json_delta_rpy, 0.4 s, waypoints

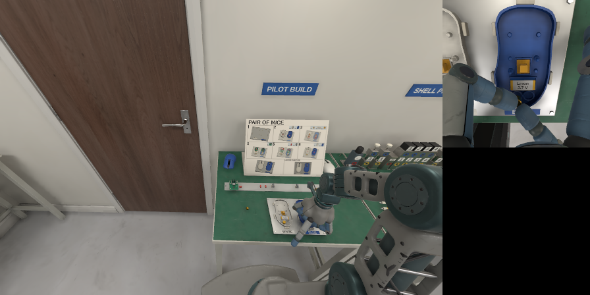R 298 -253 16, 0 0 -100, -82 -57 0, 4, tips 0 -11 128, 116 0 145, 0 12 128, -116 0 145. Base. Camera 24 150 707, 76 -11 -64, -15 -99 0

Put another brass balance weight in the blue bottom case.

{"arm": {"position": {"x": 0.9, "y": -0.2, "z": -2.9}, "grip": 0.01, "thumb": {"thumb_x": 0.0, "thumb_y": 0.9, "thumb_z": -0.9}, "index": {"index_x": -0.1, "index_y": 0.0, "index_z": 0.1}, "middle": {"middle_x": 0.0, "middle_y": -1.1, "middle_z": -1.2}, "ring": {"ring_x": -0.4, "ring_y": 0.0, "ring_z": -0.8}}, "base": {"forward": 0.1, "left": 0.0, "turn_left": 0.0}}
